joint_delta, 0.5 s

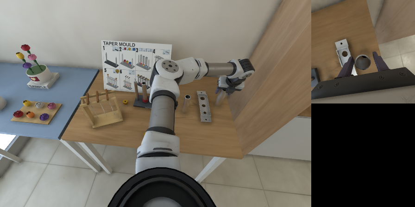R joints -7 94 103 76 102 70 -69, 846 -307 885, 34 -3 -94, -7 -100 1, 56. Torso joints 671. Base. Head 6 50. Camera 247 8 1458, 64 7 -77, 10 -99 0

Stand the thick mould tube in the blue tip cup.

R499500500501500500500476
